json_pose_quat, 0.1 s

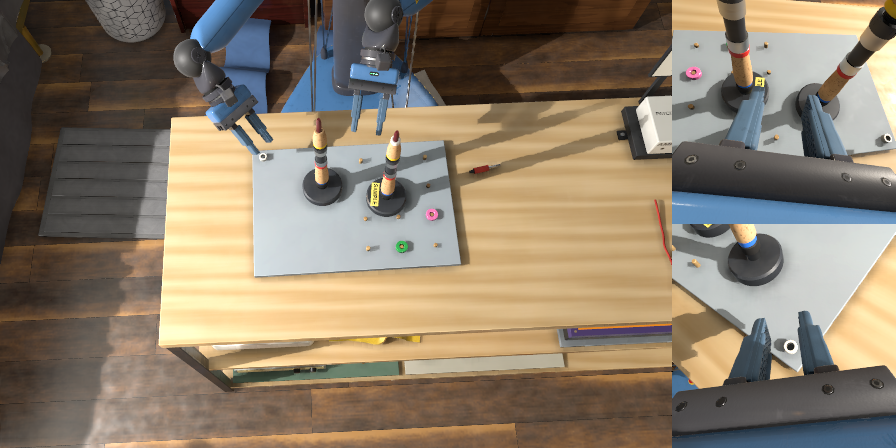R 450 -269 81, 55 53 -64, 70 -72 0, 30. L 470 -41 161, 80 -18 -57, -23 -97 0, 40. Base. Camera 1129 -135 1290, -37 2 -93, 5 100 0
{"right": {"position": [0.450, -0.269, 0.081], "rotation": [0.157, -0.840, -0.342, -0.391], "gripper": 0.030}, "left": {"position": [0.470, -0.041, 0.161], "rotation": [0.052, 0.881, -0.102, 0.459], "gripper": 0.040}, "base": [0.000, 0.000, 0.000]}

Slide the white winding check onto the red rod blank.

{"right": {"position": [0.450, -0.268, 0.056], "rotation": [0.158, -0.840, -0.342, -0.391]}, "left": {"position": [0.470, -0.041, 0.160]}}
